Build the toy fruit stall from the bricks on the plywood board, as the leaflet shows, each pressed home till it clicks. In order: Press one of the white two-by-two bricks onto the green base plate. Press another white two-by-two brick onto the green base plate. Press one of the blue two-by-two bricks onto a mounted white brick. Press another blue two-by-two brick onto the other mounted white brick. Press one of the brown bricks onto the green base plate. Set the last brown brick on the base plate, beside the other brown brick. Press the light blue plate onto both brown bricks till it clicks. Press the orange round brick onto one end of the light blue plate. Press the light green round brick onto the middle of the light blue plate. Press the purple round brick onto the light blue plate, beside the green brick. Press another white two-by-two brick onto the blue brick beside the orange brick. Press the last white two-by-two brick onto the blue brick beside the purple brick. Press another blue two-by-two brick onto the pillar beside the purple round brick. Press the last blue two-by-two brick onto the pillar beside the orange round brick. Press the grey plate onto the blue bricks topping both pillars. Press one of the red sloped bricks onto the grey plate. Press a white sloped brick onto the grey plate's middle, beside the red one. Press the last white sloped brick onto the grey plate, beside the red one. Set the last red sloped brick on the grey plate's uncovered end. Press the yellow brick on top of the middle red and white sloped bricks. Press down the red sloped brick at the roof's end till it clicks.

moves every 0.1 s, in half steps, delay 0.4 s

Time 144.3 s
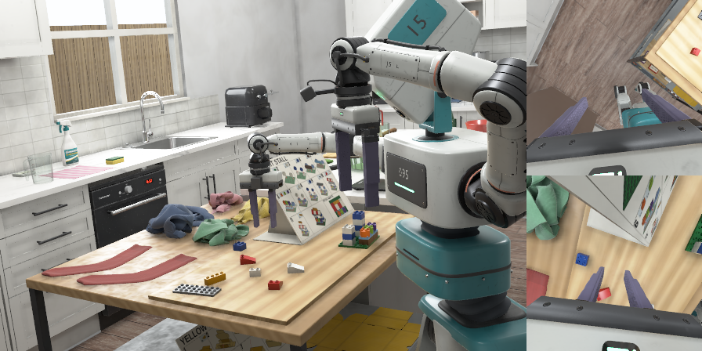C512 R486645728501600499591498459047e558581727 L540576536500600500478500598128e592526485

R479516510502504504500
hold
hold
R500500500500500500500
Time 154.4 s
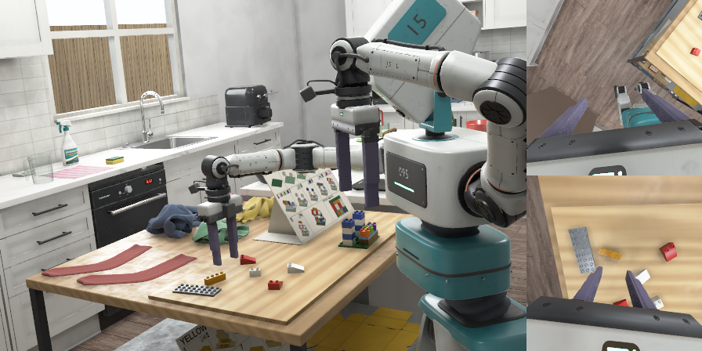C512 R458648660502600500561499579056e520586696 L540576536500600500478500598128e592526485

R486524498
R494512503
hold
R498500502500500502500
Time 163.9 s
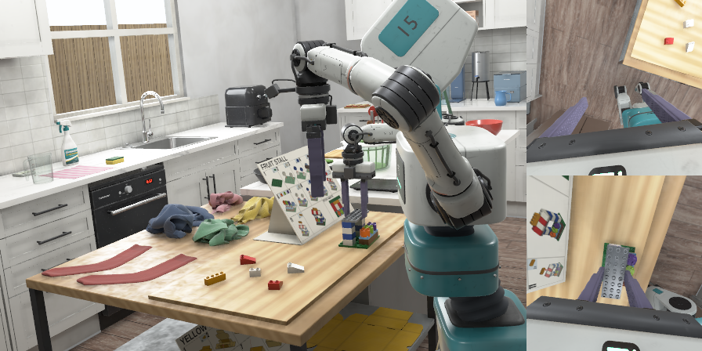C512 R564642733500600501588501453047e639578729 L524576562500600500512500599128e555527497

hold
R500508500498500500510
R500508500498500500507
hold
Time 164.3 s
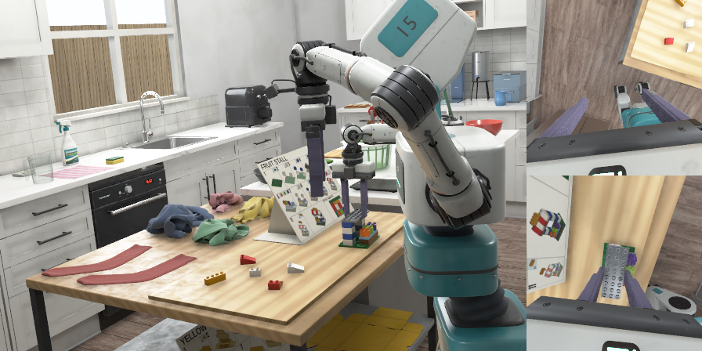C512 R564642733500600500588500453047e639579729 L523576563500600500512500599128e555526497

hold
R500496498500500500500
R500476498
R496460496500498500500
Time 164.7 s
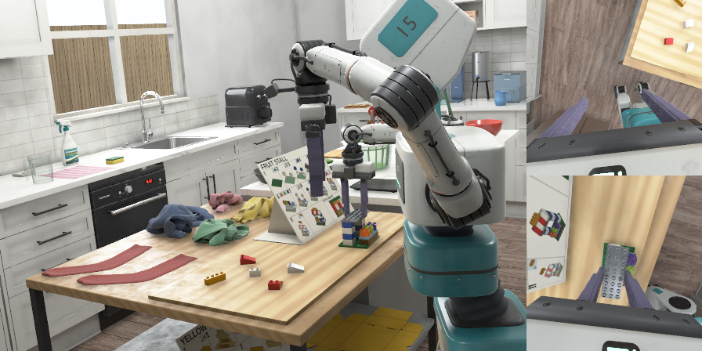C512 R564642733500600500588500453056e639579729 L523576563500600500512500599128e555526497

R484468482500488500500
R470484463500476500500
R458492448500468500500
R453496443500464500503
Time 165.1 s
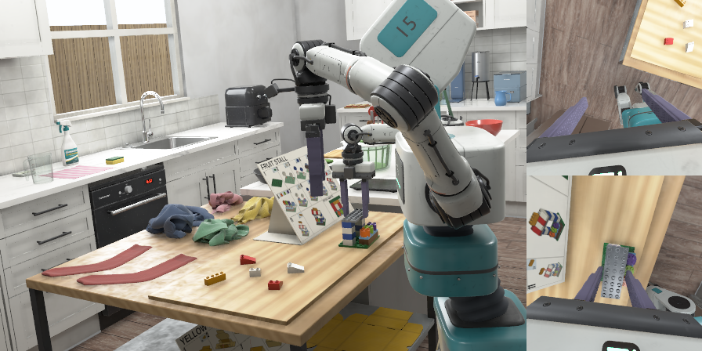C512 R564639733500600500588500453054e638579729 L523576563500600500512500599128e555526497

R453500441500464500500
R451500439498464500505
R451500439498464500500
R453502441500464500500
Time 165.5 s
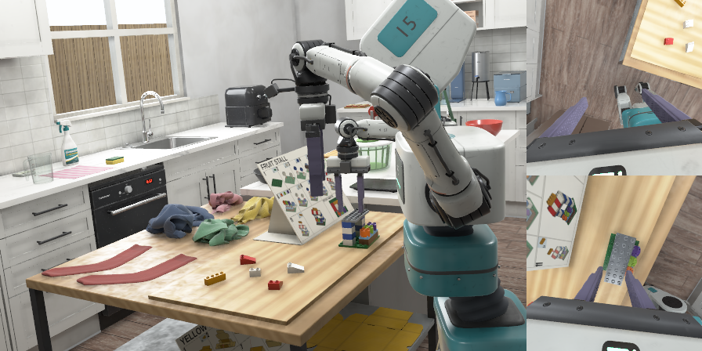C512 R557635724500600500595500470054e629579733 L523576563500600500512500599128e555526497

R453504441500462500500
R451504441498462500500
R451506441498464502500
R451508441500464502503
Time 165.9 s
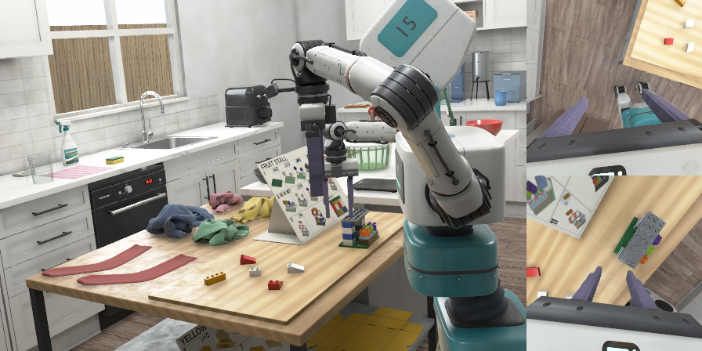C512 R547636711500600500600500497059e614580736 L523576563500600500512500599128e555526497

R453510441500464500500e421502493
R453512441500464500505e422500489
R451516441498464502500e426502482
R453518441498464500500
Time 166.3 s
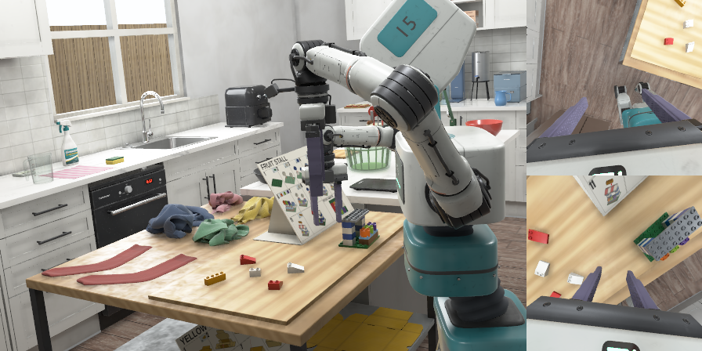C512 R536637698500600500597500525059e597582736 L523576563500600500512500599128e555526497

R453518443500464500500
R453518443500462502500
R453518443498462502500
R453520443498464500500
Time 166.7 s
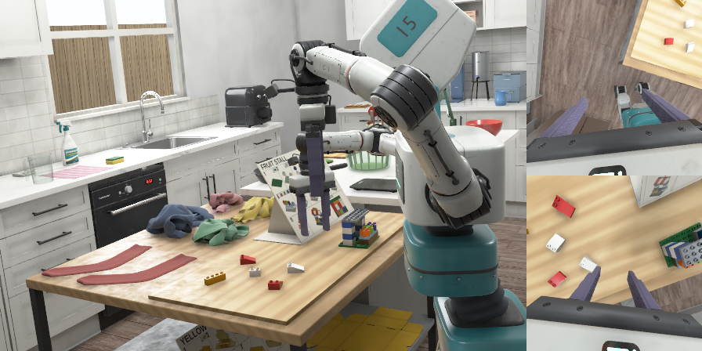C512 R526640685501600500586500551064e580583733 L523576563500600500512500599128e555526497

R453522443500464500500
R453522443500464502500
R453522443500464502500
R453522443500464502500
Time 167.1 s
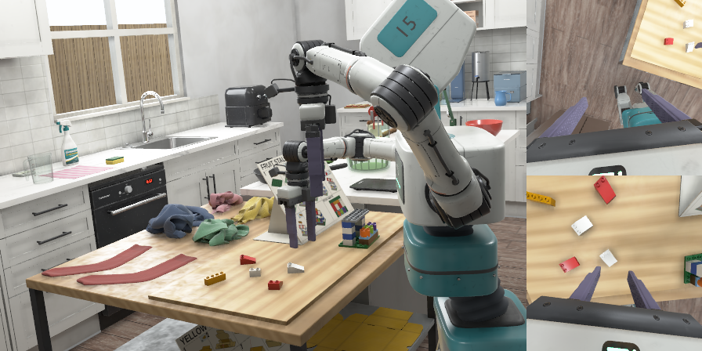C512 R515644672500600500568500573064e565585726 L523576563500600500512500599128e555526497

R453524445498464502500
R458526448498466500500
R467524459500472500500
R479520472500482502500
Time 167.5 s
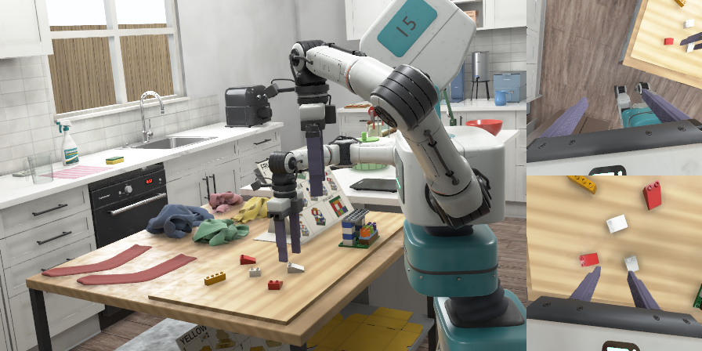C512 R505648660501600500546499589064e552588715 L523576563500600500512500599128e555526497

R490512487500492502500
hold
hold
hold
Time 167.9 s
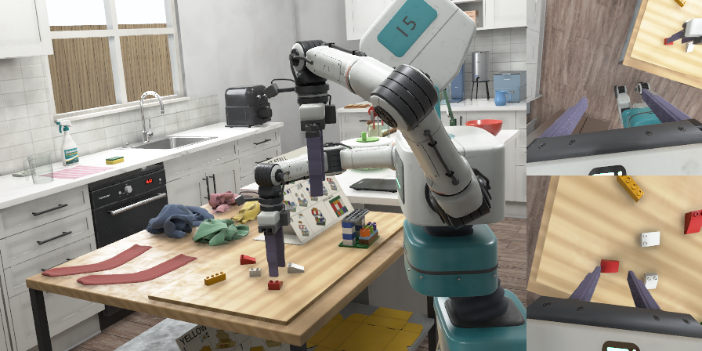C512 R497654650501600500524499597064e544590707 L523576563500600500512500599128e555526497

hold
R498512500498500502500
R496526500
R498532500
R500530500
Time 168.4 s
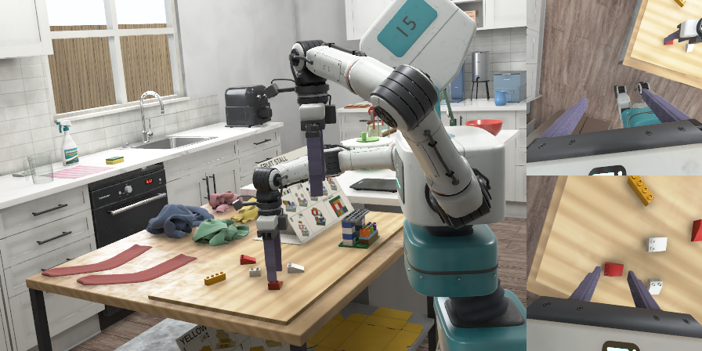C512 R496655649500600500522499598064e544590707 L523576563500600500512500599128e555526497

R500520500
R500512500
hold
hold
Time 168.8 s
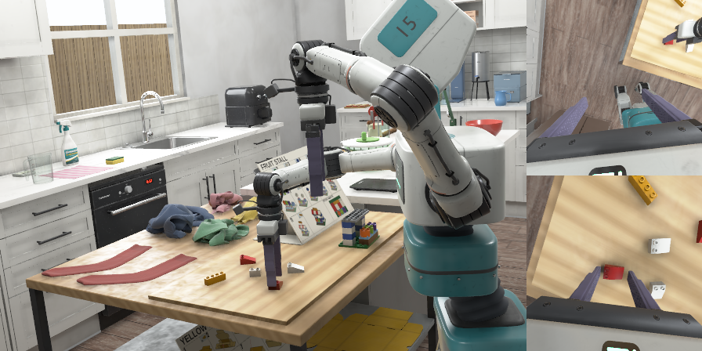C512 R496660649500600500522500598064e545593707 L523576563500600500512500599128e555526497

R500500500500500500472
hold
hold
hold
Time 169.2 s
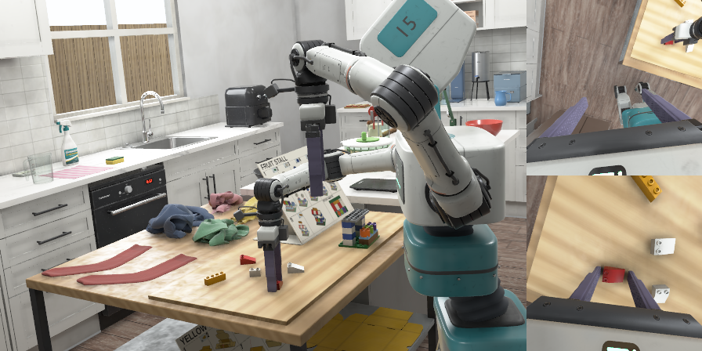C512 R496662649499600500522500598064e545594707 L523576563500600500512500599128e555526497

hold
hold
R500498500
R500490500
R500482500
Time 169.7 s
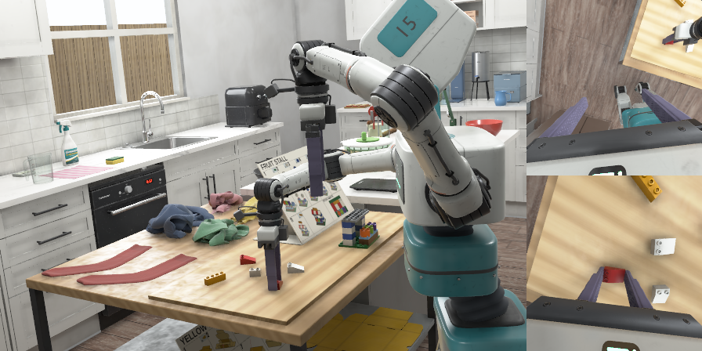C512 R496662649499600500522501598047e545594707 L523576563500600500512500599128e555526497

R500478500
R500478500
R500484500
hold
hold
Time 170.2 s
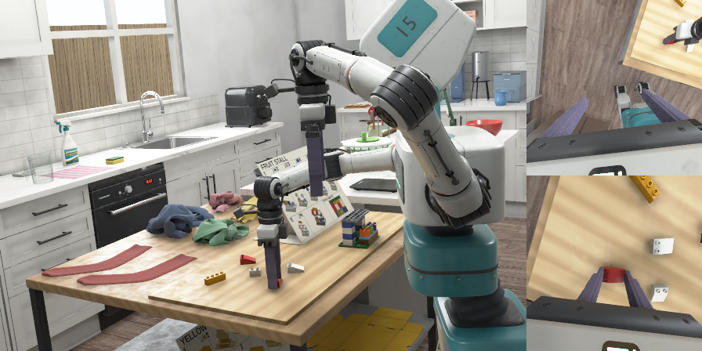C512 R496660649499600500522500598047e545592707 L523576563500600500512500599128e555526497

hold
R512490515500510500500
R523480530500520500500
R535472544500530500500
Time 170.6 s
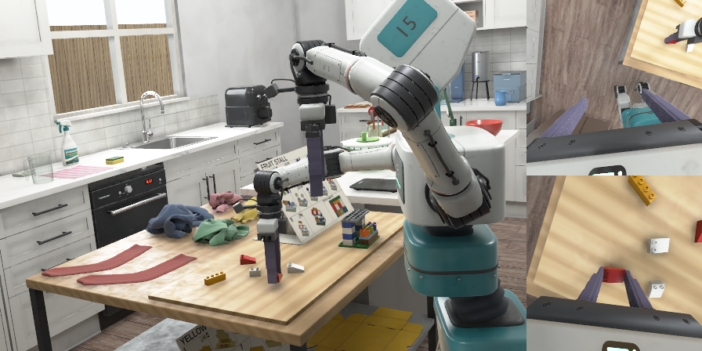C512 R496657649499600500522500598047e544591707 L523576563500600500512500599128e555526497

R545468555500536498500
R549466561500538498500
R549468561500536498500e556478548
R547470559500536498500
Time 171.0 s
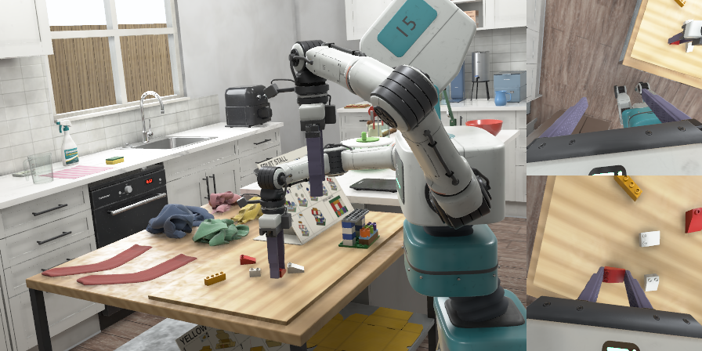C512 R501653655499600500535501594047e549590713 L523576563500600500512500599128e555526497

R549470559500538498500
R549468561502538498500
R549470561502538498500
R549472559500538498500
